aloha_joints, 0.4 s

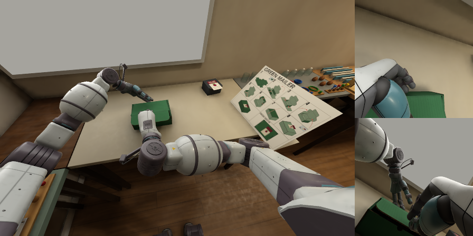R joints 58 25 -76 134 -30 -99 69, 554 63 157, 62 0 -79, 79 1 62, 0, tips 19 52 153, 30 66 155, 6 64 154. L joints 71 32 -46 78 84 -78 65, 780 64 109, -45 -77 -45, -70 -2 72, 79, tips 21 -8 153, 30 -108 155, 6 -107 155. Torso joints 504. Base. Head -10 50. Camera 175 -14 619, 63 -11 -77, -17 -98 0
[1.240, 0.553, -0.805, 1.363, 1.463, -1.367, 1.140, 0.66, 0.021, -0.008, 0.153, 0.030, -0.108, 0.155, 0.006, -0.107, 0.155, 1.011, 0.429, -1.322, 2.343, -0.525, -1.734, 1.205, 0.00, 0.019, 0.052, 0.153, 0.030, 0.066, 0.155, 0.006, 0.064, 0.154, 0.504, 0.000, 0.000, 0.000, -0.174, 0.874]

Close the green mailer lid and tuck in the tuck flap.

[1.238, 0.553, -0.805, 1.362, 1.462, -1.366, 1.138, 0.67, 0.021, -0.008, 0.153, 0.030, -0.108, 0.155, 0.006, -0.108, 0.155, 1.009, 0.429, -1.324, 2.343, -0.529, -1.734, 1.206, 0.00, 0.020, 0.054, 0.152, 0.030, 0.065, 0.154, 0.006, 0.063, 0.154, 0.504, 0.000, 0.000, 0.000, -0.174, 0.874]
